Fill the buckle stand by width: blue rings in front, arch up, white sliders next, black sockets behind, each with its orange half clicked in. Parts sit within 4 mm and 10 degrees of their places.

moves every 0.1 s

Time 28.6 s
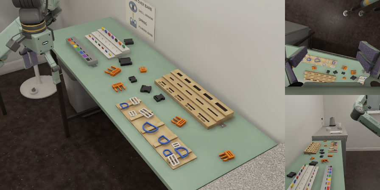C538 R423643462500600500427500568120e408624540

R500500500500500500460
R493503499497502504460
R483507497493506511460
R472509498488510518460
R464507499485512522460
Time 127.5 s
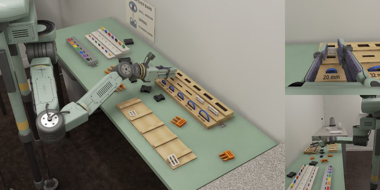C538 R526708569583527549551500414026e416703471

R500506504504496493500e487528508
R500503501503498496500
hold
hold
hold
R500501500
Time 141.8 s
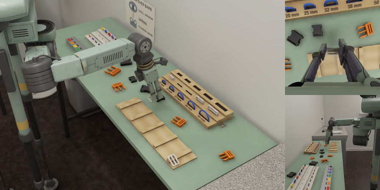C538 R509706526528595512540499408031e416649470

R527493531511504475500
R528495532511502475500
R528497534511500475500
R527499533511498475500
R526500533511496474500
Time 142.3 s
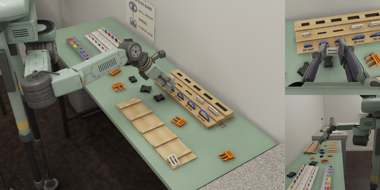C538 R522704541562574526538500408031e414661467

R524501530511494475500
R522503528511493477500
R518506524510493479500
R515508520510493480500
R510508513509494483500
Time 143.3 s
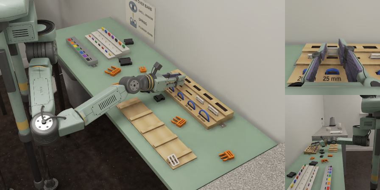C538 R534709557583520552554500416031e411706471

hold
hold
hold
R500502501
R500504500
R500505500
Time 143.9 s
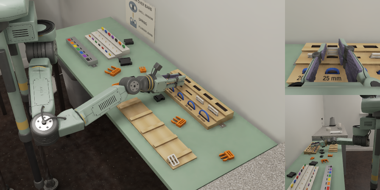C538 R534710557583521552554500416031e411706471

R500505500
R500505500
R500505500
R500503500
R500503500
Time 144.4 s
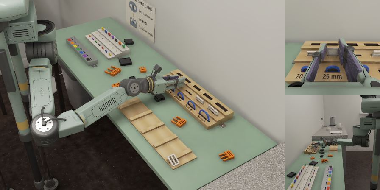C538 R534712557583521552554500416031e411708471

R500503500
R500503500
R500503500
R500503500
hold
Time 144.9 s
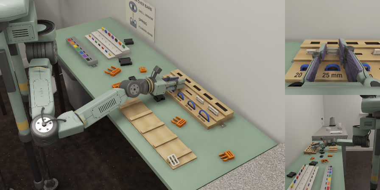C538 R534714557583521552554500416031e410709472

hold
hold
R500500500500500500510
hold
hold
hold
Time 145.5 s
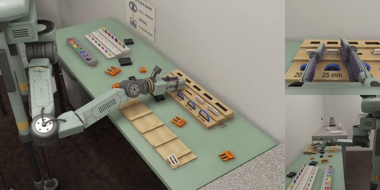C538 R534714557583521552554500416041e410709472

hold
hold
hold
hold
hold
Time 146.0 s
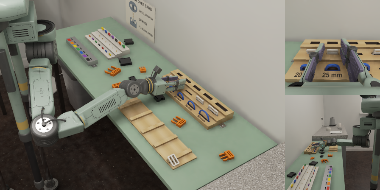C538 R534714557583521552554500416041e410709472

hold
hold
hold
hold
R494495496499501501500e495492496
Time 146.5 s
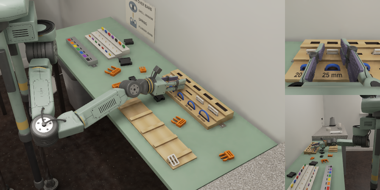C538 R534714557583521552554500416041e410709472

R488490491498501502500
R487486486495503508500
R491485483492506514500
R492486475489507520500
R491488466489506522500
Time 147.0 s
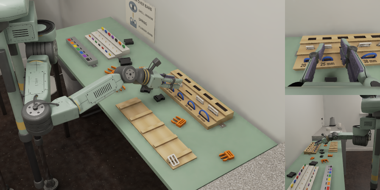C538 R528707547579545541546500411041e409689466

R490489457489507523500e497406498
R489490453489509524500e496421505
R490492450490511524500e498438509
R490494451492512523500
R491496451493514523500
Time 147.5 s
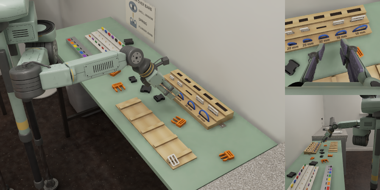C538 R523703523559578519530500405041e407653468

R491496452494516522500
R492497453496518521500e514486507
R492499455497519521500e517495505
R492500458499520520500e520498505
R493500461500520519500e521503504
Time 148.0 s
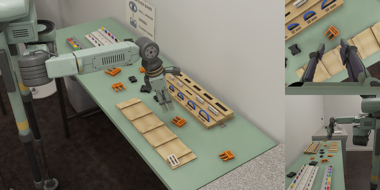C538 R519701500530595500498500400041e414644471

R493501462501521518500e522503505
R493502464502522518500e522500507
R494502467503522517500
R494502471504522516500
R495504472505522515500
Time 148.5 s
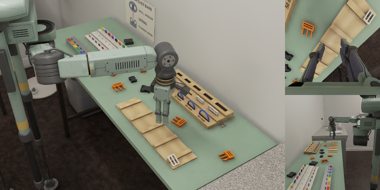C538 R515701483500600500461500408041e425645475

R495504474506523514500
R495505477507523513500
R495504480508522512500e519506507
R497505484509521510500
R498505487509520509500
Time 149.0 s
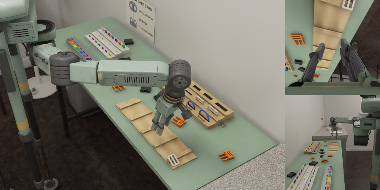C538 R513703473482597519429501430041e435648478

R498507491508517508500
R498506494507514506500
R499506497505510504500
R500505499504507503500
hold
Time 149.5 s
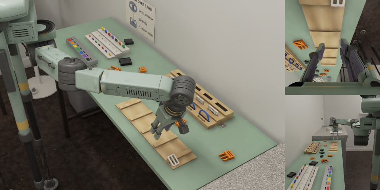C538 R513706471479592533416500446041e440654479

R500501500501501501500
hold
hold
hold
B501495500
B503486500
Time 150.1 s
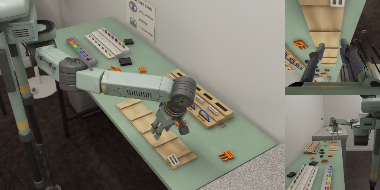C538 R513706470478592533416500446041e441655479

B505475500
B507468500
B508464499
B508465499
B507469499
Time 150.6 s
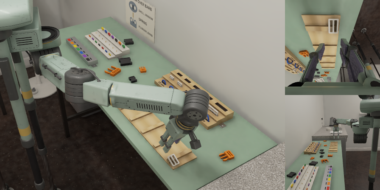C538 R520706456478592533416500446041e448655465

B506476500
B504485500
hold
hold
hold
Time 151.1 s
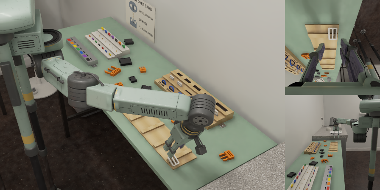C538 R523706450478592533416500446041e451655459

hold
hold
hold
R499508501
R499517502
R498522502
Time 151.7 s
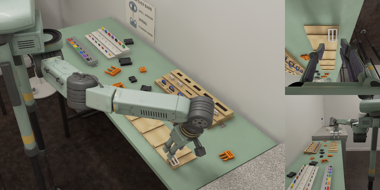C538 R523709450478592533416500446041e451656458

R499519502
R499512501
hold
hold
hold
R500505500501500501500
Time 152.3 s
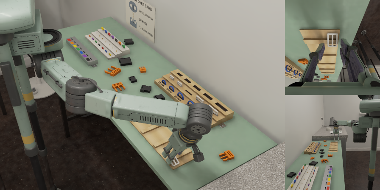C538 R523715451478592533416500446041e450658457

R500510500
R500511501
R500507501
hold
hold
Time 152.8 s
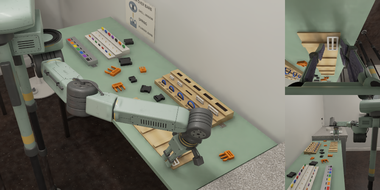C538 R523718451478591534416500446041e450661457

R500500499500500500478
hold
R500500500
hold
hold
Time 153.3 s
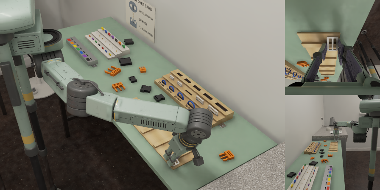C538 R523718451478591534416500446028e450661457

hold
hold
hold
R500493500498500499500
R500487501496500498500
R500487504491501494500
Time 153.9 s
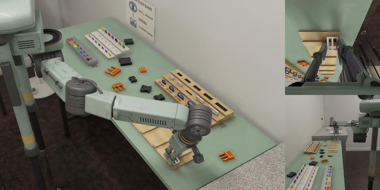C538 R523716451479592532416499446028e449658457

R500492507487501491500
R499497510484500490500
R499501511485500490500
R499505509487500491500
R500507506489500492500
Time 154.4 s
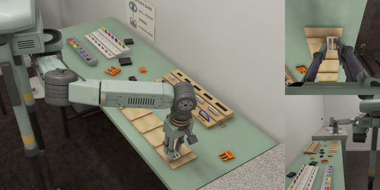C538 R523715456495600507416500447028e435648453

R500509503493500495500
R500510502496500497510
R500507500
hold
hold
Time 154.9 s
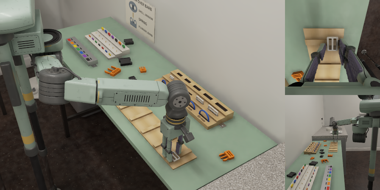C538 R523718456500600500415500447038e433647452

R500500500
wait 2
R500491500501500501500
R501483500502499502500
R503482501504493502500
R504489502504486503500
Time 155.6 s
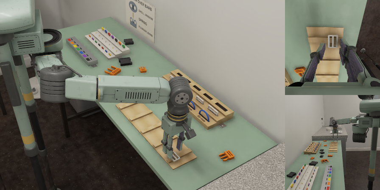C538 R523713456498600503417500444038e434646453

R505495502504479503500
R504497502503475503500
R503498500502474503500
R503498501501473502500
R503499501501473502500
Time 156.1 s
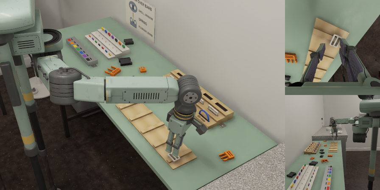C538 R525711457491599506448500415038e440649455

R503499501501474502500
R503499500501474503500
R503499500501473503500
R503500501500474502500
R503500500500474502500
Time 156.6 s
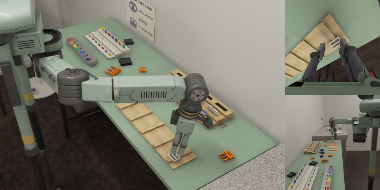C538 R526711457485599501492500400038e445650457

R502500501500474502500
R502501500499473502512
R502501500499475502500
R501501500499477502500
R501501500500482502500
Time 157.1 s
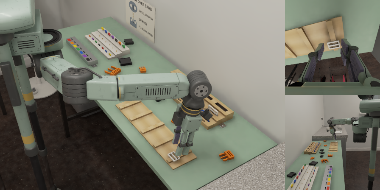C538 R527711457482598493536500407048e448651458

R501502500499485502500
R500502500499488501500
R500501500500491501500
R500500499500495500500
hold
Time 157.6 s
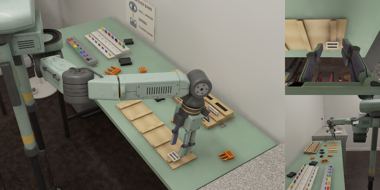C538 R528712457482598489553500415050e448651458

hold
hold
R499508500
R499515501
R500518501
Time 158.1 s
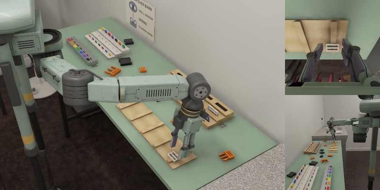C538 R527716458482598489553500415050e448652458

R501514500
R500509500
R500506500
hold
R500501500
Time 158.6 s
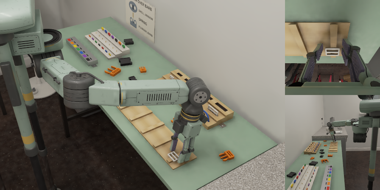C538 R528719458482598489553500415050e448654457

R500500500500500500480
hold
hold
hold
hold
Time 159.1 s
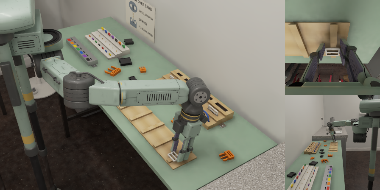C538 R528719458482598489553500415038e448654457

hold
hold
hold
R500492500
R500484500
R500478500
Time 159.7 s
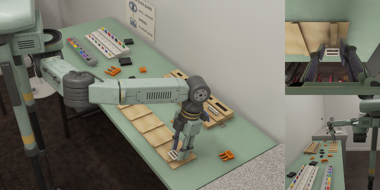C538 R528717458483598489553500415038e448653458

R500478500
R500484500
R500490500
hold
R500498500
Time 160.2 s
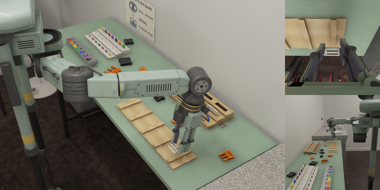C538 R528709458482598489553500415038e448649459

hold
hold
B500501500
B499505500
B496512500
B494520500
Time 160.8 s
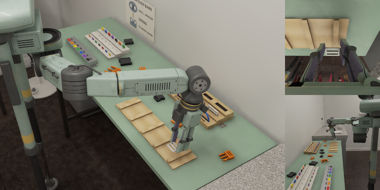C538 R526709460482598489553500415038e447649460

B491528500
B490533500
B489538500
B488540500
B488540500
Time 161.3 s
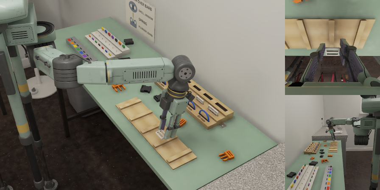C538 R516709476482598489553500415038e438649476

B488538500
B490534499
B491528499
B494521500
B496513500
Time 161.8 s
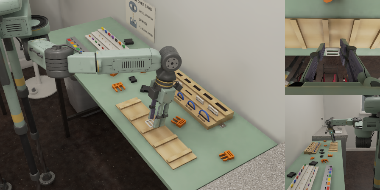C538 R507709490483598489553500415038e428649490

hold
hold
hold
hold
hold
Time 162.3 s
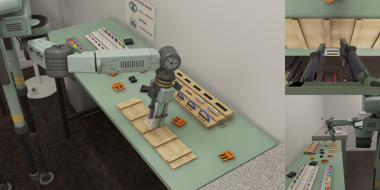C538 R507709490482598489553500415038e428649491

hold
hold
R501496502503500496500
R503493504505500491500
R507490510508500486500
R512490517511500483500
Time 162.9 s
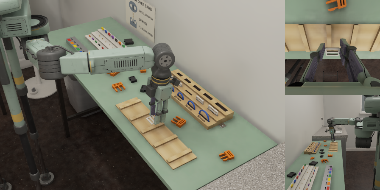C538 R509706493496600497553499415038e423649488

R518491525514500479500
R521493531515500477500
R524494537515500476500
R526495540515500476500
R528497542515500476500
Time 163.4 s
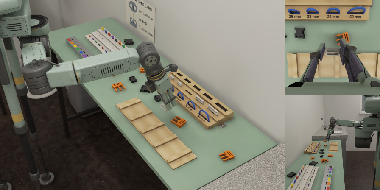C538 R521703510535591521553499415038e412658481

R529499543516500476500
R529500542515500476500
R528501542515500476500
R527503541515500476500
R525505539516500476500
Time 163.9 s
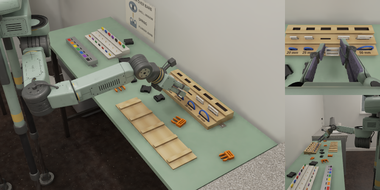C538 R535703531567562542553500415038e409678479

R522507534515499476500
R518508528513500478500
R513510521511500481500
R509510514510500485500
R505509507507500489500
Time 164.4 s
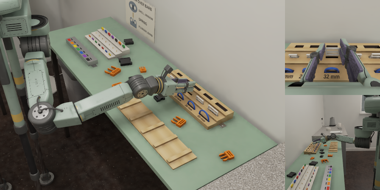C538 R542707542581527552553500415038e407705484

R502509503505500492500
R501505501
R500502501501500498500
R500500501
R500501500
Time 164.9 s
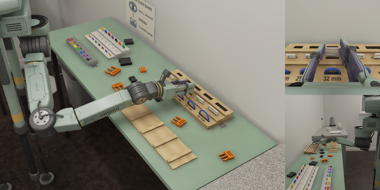C538 R542709543583520552553499415038e406712486

hold
hold
R500502500
R500504501
R500505501
R500504500
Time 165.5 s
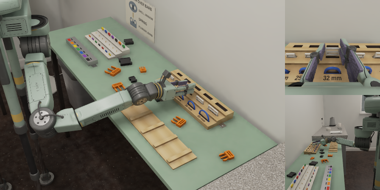C538 R542710543583521552553500415038e406713487

R500504499
R500504500
R500504500
R500503500
R500503499
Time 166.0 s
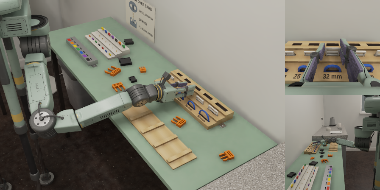C538 R542712543583521552553500415038e406714487

R500503500
R500504500
R500505500
hold
hold
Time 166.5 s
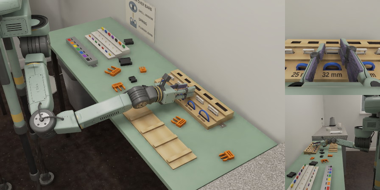C538 R542714543583521552553500415038e405716488

hold
R500500500500500500510
hold
hold
hold
